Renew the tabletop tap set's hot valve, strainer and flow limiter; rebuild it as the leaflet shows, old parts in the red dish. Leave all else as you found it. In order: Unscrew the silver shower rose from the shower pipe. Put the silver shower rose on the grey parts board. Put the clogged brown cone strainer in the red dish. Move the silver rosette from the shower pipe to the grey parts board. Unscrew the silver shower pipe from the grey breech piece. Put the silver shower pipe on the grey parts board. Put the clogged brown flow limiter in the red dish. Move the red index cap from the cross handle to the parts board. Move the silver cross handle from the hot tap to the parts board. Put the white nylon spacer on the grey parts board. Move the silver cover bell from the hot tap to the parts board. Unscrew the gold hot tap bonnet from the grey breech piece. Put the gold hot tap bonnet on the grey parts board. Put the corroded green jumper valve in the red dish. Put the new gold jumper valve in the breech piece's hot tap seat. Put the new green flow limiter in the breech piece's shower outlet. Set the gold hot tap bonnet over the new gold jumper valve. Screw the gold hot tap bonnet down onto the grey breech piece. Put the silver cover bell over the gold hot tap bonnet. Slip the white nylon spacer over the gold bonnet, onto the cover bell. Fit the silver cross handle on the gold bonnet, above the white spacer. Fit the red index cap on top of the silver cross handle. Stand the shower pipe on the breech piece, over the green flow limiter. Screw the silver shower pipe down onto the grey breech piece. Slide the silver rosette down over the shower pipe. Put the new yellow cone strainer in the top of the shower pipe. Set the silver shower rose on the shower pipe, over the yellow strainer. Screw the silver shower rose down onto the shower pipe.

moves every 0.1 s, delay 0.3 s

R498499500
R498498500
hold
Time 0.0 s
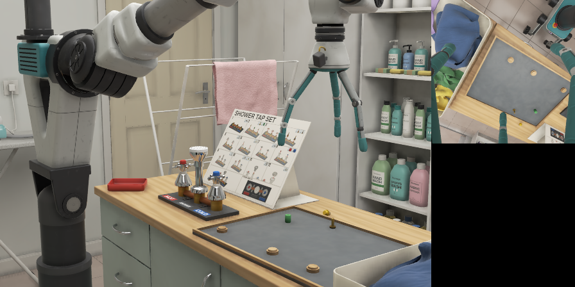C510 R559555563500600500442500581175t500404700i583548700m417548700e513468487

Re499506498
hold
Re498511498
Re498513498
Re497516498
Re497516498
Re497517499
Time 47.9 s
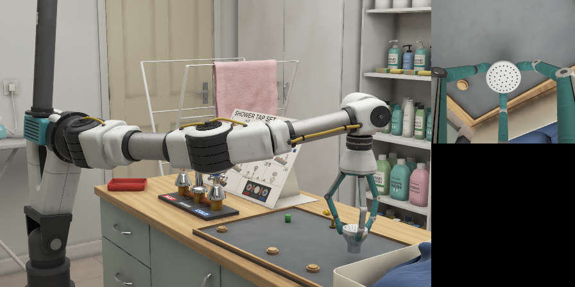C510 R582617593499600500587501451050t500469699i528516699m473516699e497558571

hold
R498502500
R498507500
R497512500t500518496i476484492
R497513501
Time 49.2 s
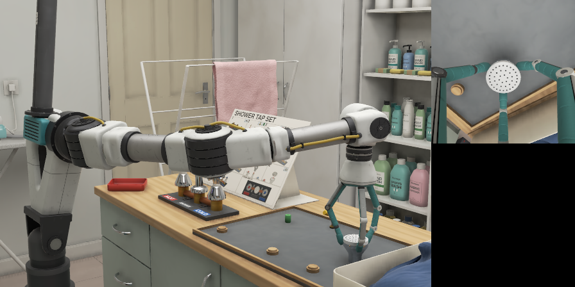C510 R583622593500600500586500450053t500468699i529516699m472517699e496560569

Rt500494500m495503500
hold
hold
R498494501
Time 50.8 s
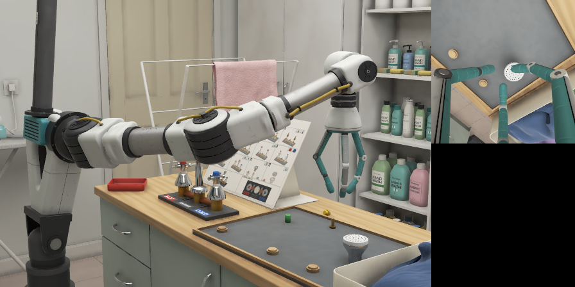C510 R575593603500600500583500444033t500477699i520511699m480512699e497553572

R446498567501515501500t500499501i502501501m497501501
R446499567501515501500t500498501i504502501
R446499567501515501500
R446499567501514501500e511492520
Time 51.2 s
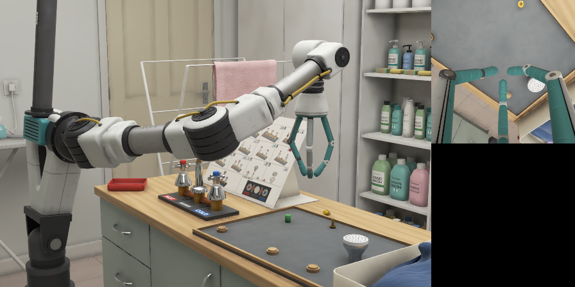C510 R560587623501600499573499432019t500483699i513508699m487508699e497551572

R447499567501515501500
R447499567501515501500
R446499567501515501500
R446499567501515501500
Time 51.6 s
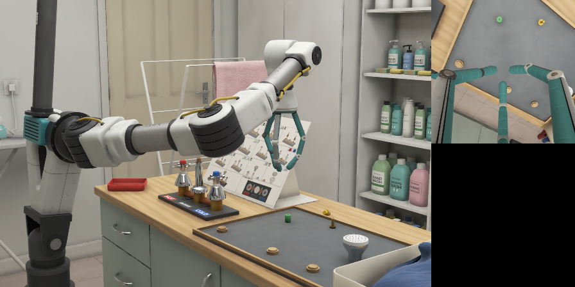C510 R542587647501600499560499420025t500481700i516509699m483509700e500550576

R446499567501515501500e515486542
R447499566500515501500e514484545
R447499567500514501500e513483550
R447499566500514501500e511483552
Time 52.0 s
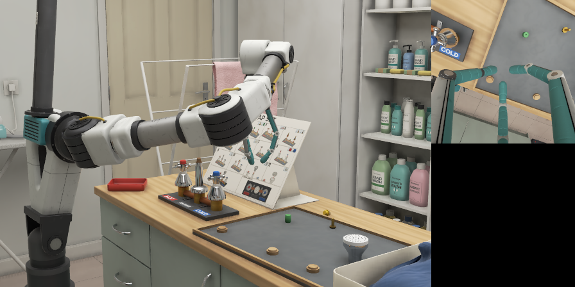C510 R528587665501600500548499412025t500481700i516510700m483509700e505546587

R446499567501515500500
R447499566501515500500
R447499566501515500500
R451499561501514500500
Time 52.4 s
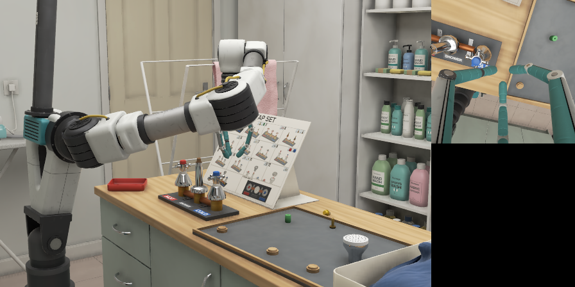C510 R511587689500600499532499405025t500481700i516510700m483509700e509540603

R456499555501512500500e497487554
R465499542501509500500e496490541
R475499529501506500500e496492527
R485499517
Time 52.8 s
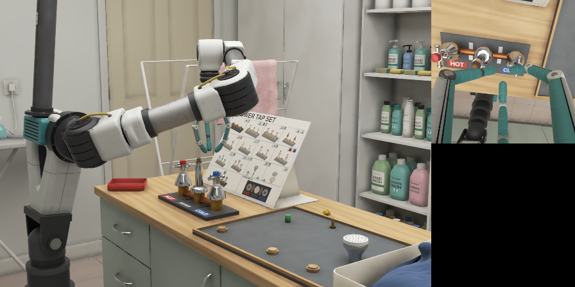C510 R497587707500600499518499402025t500481700i516510700m483509700e511535623

hold
R496499503500501501500
hold
hold
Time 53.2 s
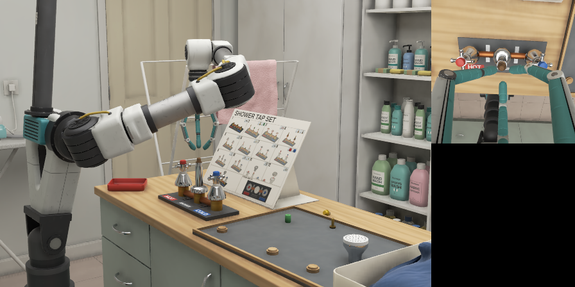C510 R488587719500600500510500400025t500481700i516510700m483509700e509531634

R499499500500500500500
R499500500
R499506500
R498513500
R498521500
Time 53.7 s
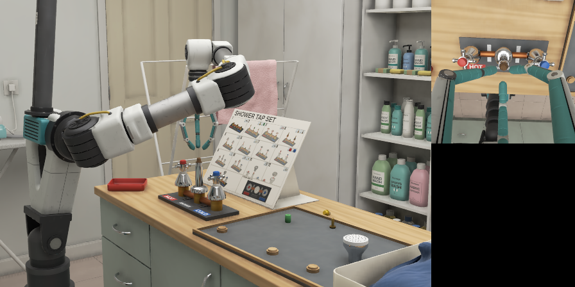C510 R488587719499600500509500400025t500481700i516510700m483509700e509531635

R498526500t500503500i498499500m503499500
R499523500t500505500i496497500m505498500
R499516500t500506500i496497500m505498500
R499508500t500506500i496497500m505497500
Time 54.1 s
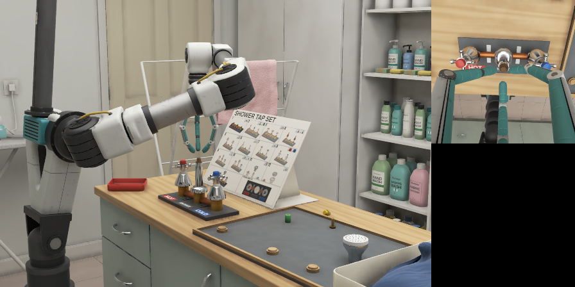C510 R488590719499600500509500400025t500481700i516510700m483509700e510533635

Rt500506500i495498500m504497500
Rt500506500i495498500m504497500
Rt500502499i498500499m502499499
Rt500505497i494496497m507496497
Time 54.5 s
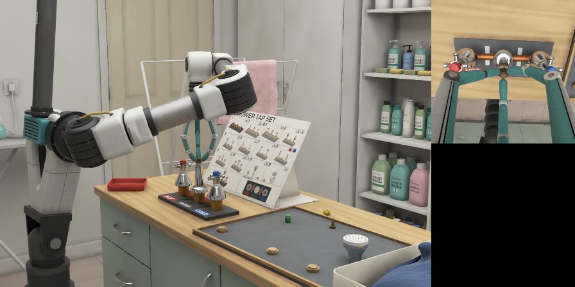C510 R488596719500600500509500400013t500488700i512506700m489507700e511536635

Rt500509496i489493495m512493495
Rt500510496i488493495m513493495
R498499500
Rt500509497
R498496500
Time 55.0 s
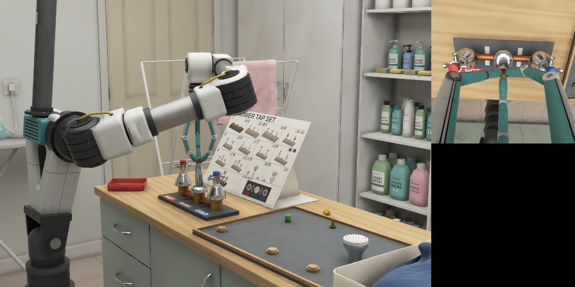C510 R488597719500600500509500400008t500491699i510505699m491505699e511536635

R498493500
R498486500
R498479501
R494476505
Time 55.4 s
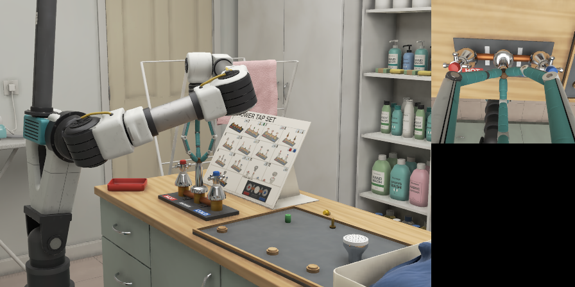C510 R488596719500600500509500400008t500491699i510505699m491506699e511536635

R487477511500501500500
R475484522500502499500
R464492533500504499500e489487538
R451501545500505499500e485488551
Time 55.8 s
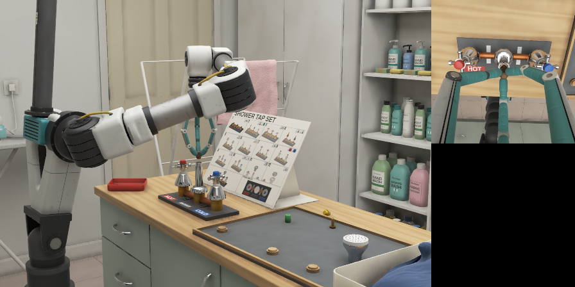C510 R487591720499600500509500400008t500491699i510505699m491506699e510534635

R443510553500506500500e481491560
R438521557500507500500
R436531559500507500500
R435539559501507500500
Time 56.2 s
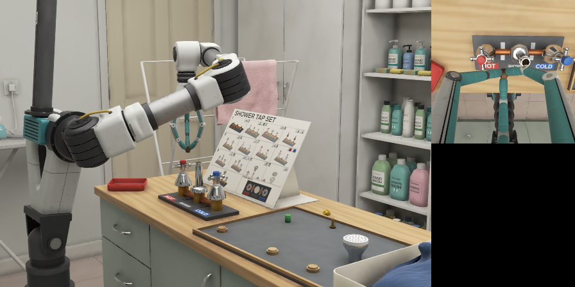C510 R476589730500600500505500400008t500491699i510505699m491506699e507530646

R435542559501507500500
R435544559501507500500
R435545558501507500500
R439544555501507500500t500508498i487494495m512492495
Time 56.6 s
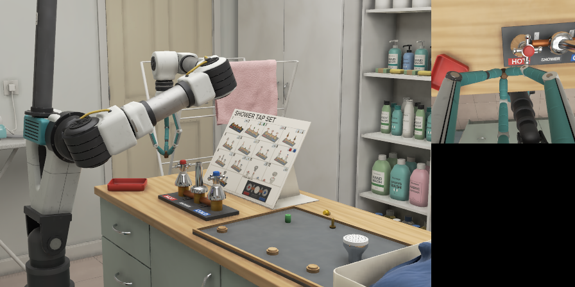C510 R457598748500600499498499400008t500491699i510505699m491506699e499530668

R446542549501506500500
R458535537501505500500
R470526526
R483515514
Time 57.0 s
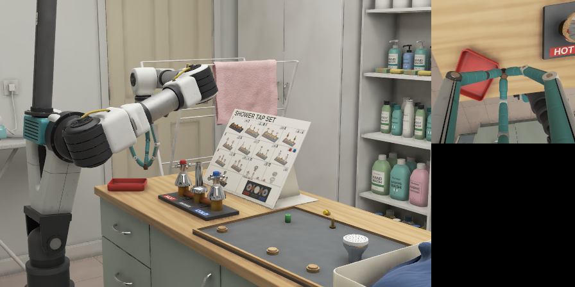C510 R438612767500600499490499401008t500491699i510505699m491506699e487536690

hold
hold
R498500500
hold
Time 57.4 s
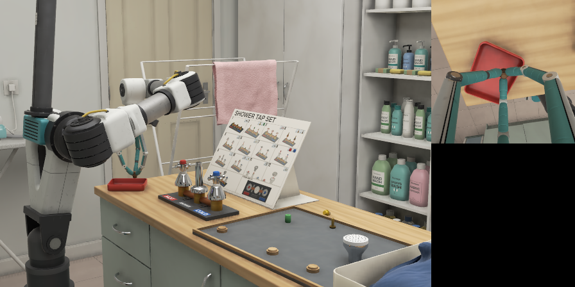C510 R429620775500600499487499401008t500491699i510505699m491506699e478541701

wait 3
R500500499
hold
hold
R499503501
R499506502
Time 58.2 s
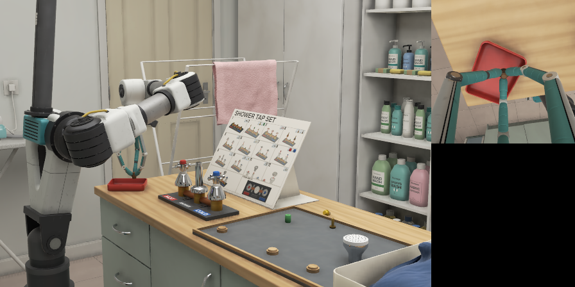C510 R429621775500600500487500401008t500491699i510505699m491506699e477541701

R499510502
R500513501
R499517500
R499519500
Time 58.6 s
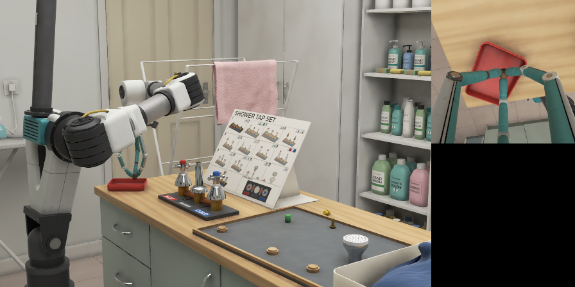C510 R429622776500600500487500401008t500491699i510505699m491506699e477542701

R499517500
R499513500t500506498i490496497m509494496
Rt500502499i497499499m503498499
Rt500499500i501500500m499500500
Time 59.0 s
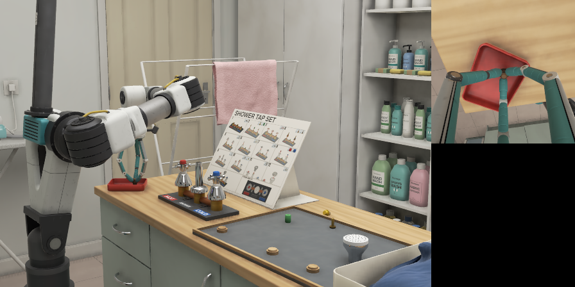C510 R429627776500600500487500401008t500491699i510505699m491506699e478545702

Rt500499500i501501500m499501500
Rt500498500i501501500m498501500
Rt500498500i502501500m498501500
Rt500494500i504502500m496503500
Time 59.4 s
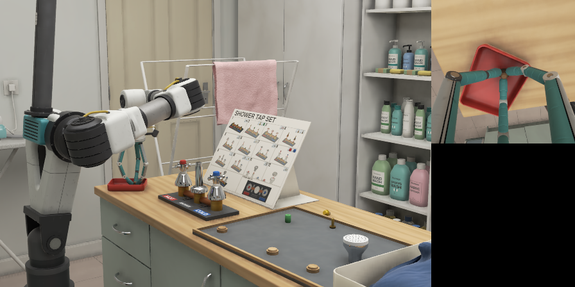C510 R429630776500600500487500401011t500490699i511506699m490506700e478546702

Ri504503500m496502500
Rt500496500i502501500m498501500
hold
R499495499
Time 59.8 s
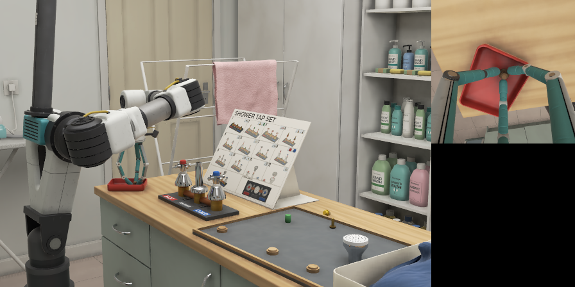C510 R429630776500600500487500401019t500485699i514508699m486508699e478546702

R499490499i499500500
R499478500
R500465499t500497500i502502500m497501500e498480495
R504448495t500491500i508504500m492504500
R510436489500499500500t500486500i512507500m488507500
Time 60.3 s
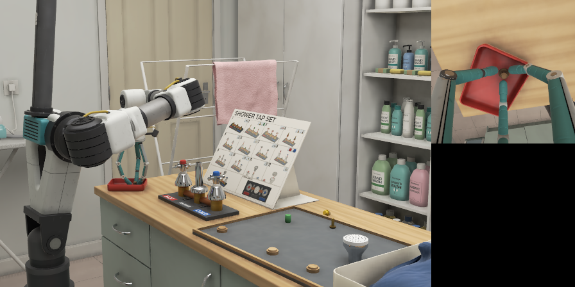C510 R429629776500600500487500401022t500483699i516509699m485509699e478546702

R521429478t500484500i514508500m486508500
R534431466500497500500t500485500i513508500m486508500
R546442455500496500500i509505500m491505500
R554457446500495500500
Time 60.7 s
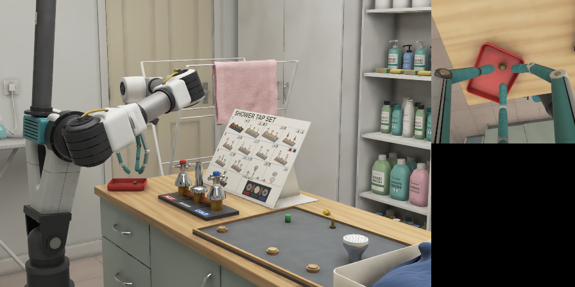C510 R430616775500600500487500401039t500473699i522513699m478513700e478538699

R559475442499495500500
R561487440499495500500
R562495439499495500500
R562498439499495500500
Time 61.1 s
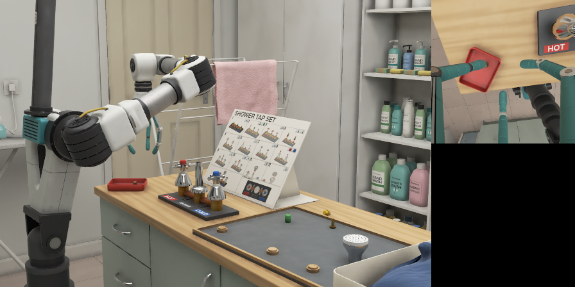C510 R443597763500600501490501400069t500459699i535520699m465520700e488529685

R561499440499495500500e533510429
R560499441499495500500e527510429
R555499445499495499500
R549499451499495499500
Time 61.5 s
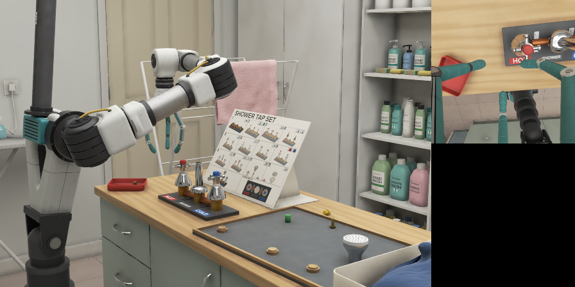C510 R462594744500600501496501400070t500459699i536521699m464520700e502530664

R538499462
R526499474
R514499485499499500500
hold
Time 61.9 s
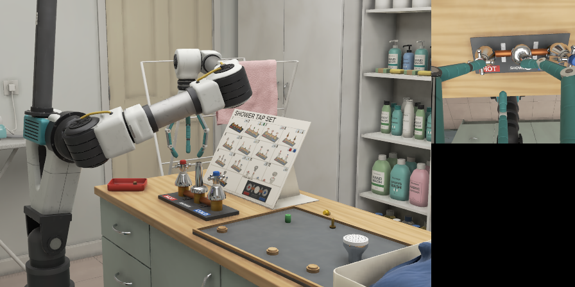C510 R481594726500600501501501400070t500459699i536521699m464520700e509533642

hold
hold
hold
R499506500
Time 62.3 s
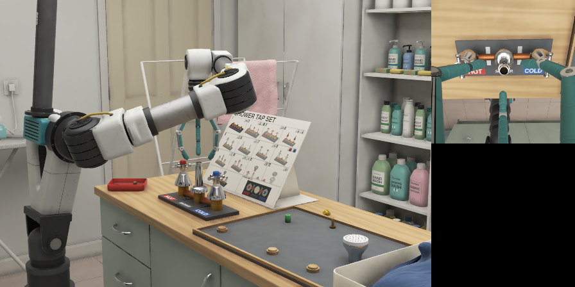C510 R488594719500600500503500400070t500459699i536521699m464520700e511535635

R498514500
R498528500
R499540500
R499550500e507523498
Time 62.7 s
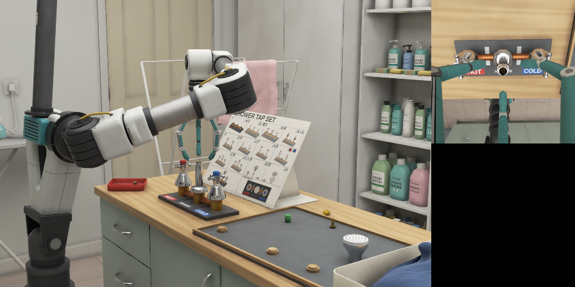C510 R488595719500600500503500400070t500459699i536521699m464520700e511535635

R499553500e506522498
R498548500e505520498
R498539501t500503500i498499500m503499500e504517499
R498527500t500505500i496498500m505498500e503515500
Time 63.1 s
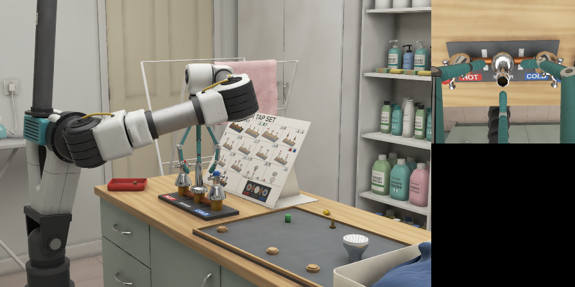C510 R488607719500600500503500400070t500459699i536521699m464520700e512540634

R498517500t500505500
Rt500505500i496497500m504497500
Rt500505500i496497500m504497500
Rt500505500i496497500m504497500
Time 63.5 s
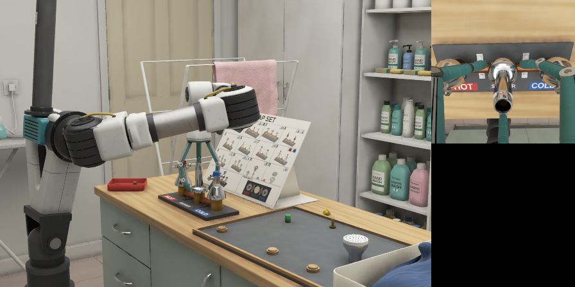C510 R488620719500600500503500400063t500462699i533519699m468519700e514546634

R499500500500499500500t500501500i495498500m505497500
Rt500502499i497499499m503498499
Rt500507499i492495498m509495498
Rt500512497i486492496m515492496
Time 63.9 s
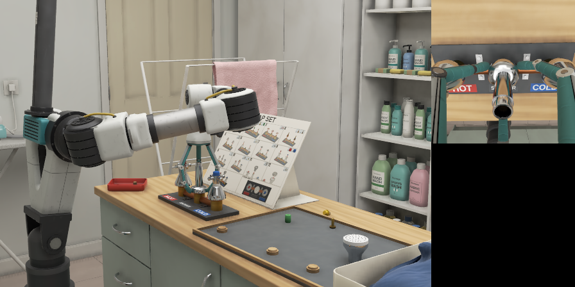C510 R488621719500600500503500400054t500467700i530517700m471517700e514547634

Rt500514497i484491496m517490495
R498498500
R498495500t500512497
R498491501
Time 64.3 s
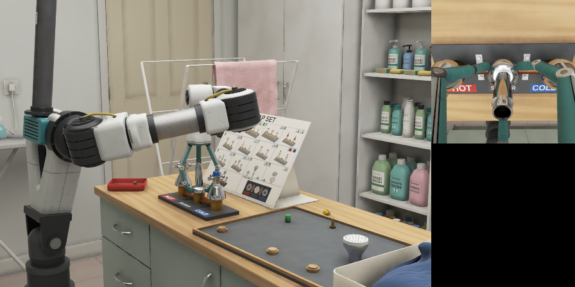C510 R488621719500600500504500400052t500468699i528516699m472516699e514547634

R498480501t500512498
R499470501
R499460500
R498456500
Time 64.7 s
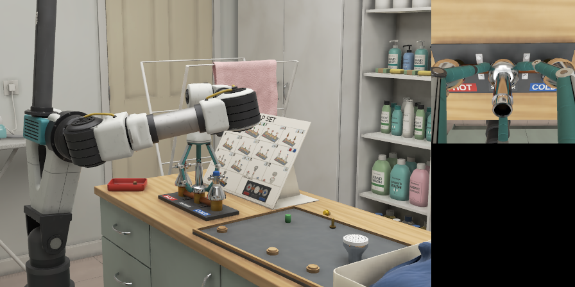C510 R488620719499600500504500400051t500469699i528516699m472516699e514547634

R498454500
R498453500
R499458500e494480499
R499464500e495483498
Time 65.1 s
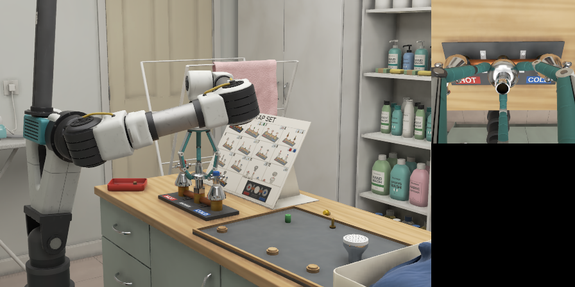C510 R488609719500600500504500400051t500469699i528516699m472516699e513543634

R503476496500502499500
R510486491500503500500
R522494480500506500500
R535497470500509500500
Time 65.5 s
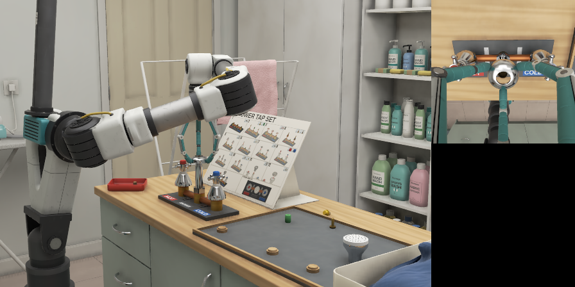C510 R488596719500600500504500400051t500469699i528516699m472516699e511536634

R547499460500512500500
R555499453500514499500
R560499448499515499500e498512445
R562499446499515499500i485490496e495510447
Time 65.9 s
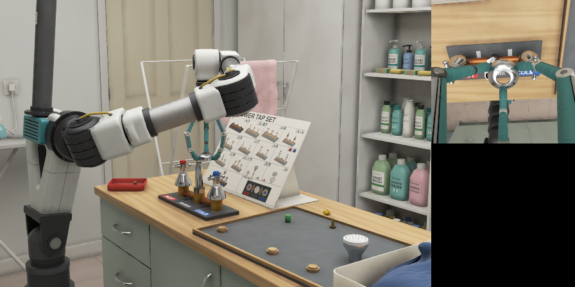C510 R495594713500600500497500400051t500469699i528516699m472516699e511536628

R562498446499515500500
R562499446499516500500
R562505447500516500500
R563512446500516499500
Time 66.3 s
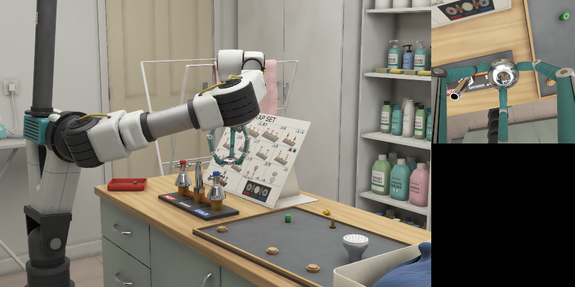C510 R512594699500600500484500401051t500469699i528516699m472516699e511540612

R563520446500515499500
R563526446499516499500e493518470
R563529446499516499500e493514475
R563530446499516499500
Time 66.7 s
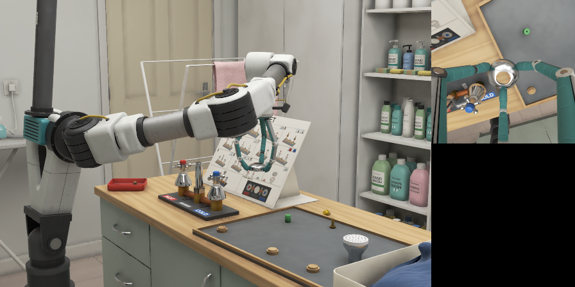C510 R534596680499600501465500406051t500468699i528516699m472516699e509544598

R562531446499515499500
R563531446500515499500
R563531446500516499500
R562531446500516499500
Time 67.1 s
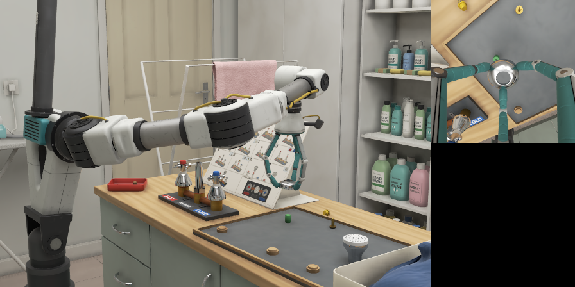C510 R552604665499600500451500413051t500468699i528516699m472516699e507549590

R557531449499515499500
R551530455499513498500
R539527466499510498500
R527522476500507498500
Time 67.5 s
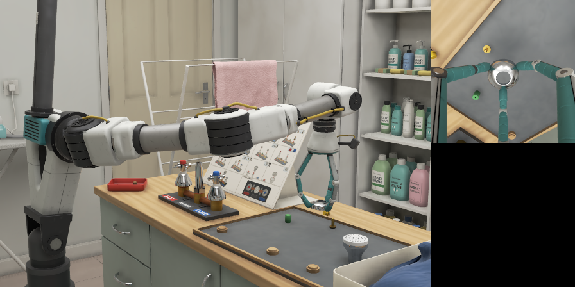C510 R574616646499600500436499423051t500468699i528516699m472516699e507553588

R514514487
R506506494
hold
hold
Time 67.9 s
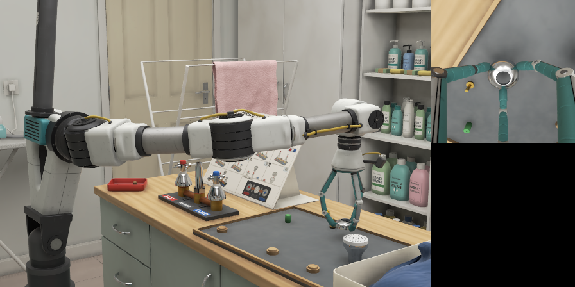C510 R587625635499600500428500431051t500468699i528516699m472516699e508557591

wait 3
R498497501
hold
R498497502
hold
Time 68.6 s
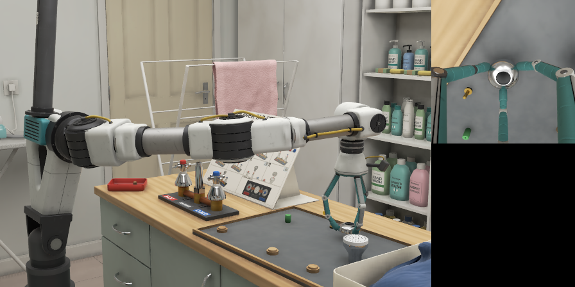C510 R588626634500600500427500431051t500468699i528516699m472516699e508558591

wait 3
R497502500
R497507500
R498511500
R498512500
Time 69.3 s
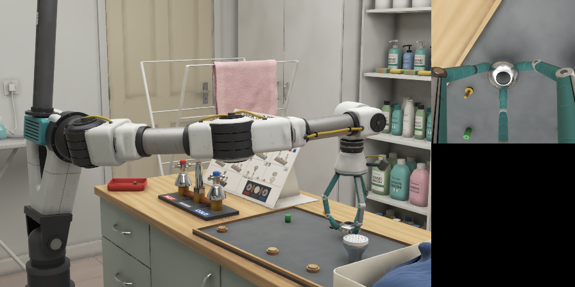C510 R588626634500600500427500431051t500468699i528516699m472516699e508557591

R498510500
R498508500t500509498i489493497m512492497
Rt500503499i496498499m504497499
Rt500499500i501500500m499500500
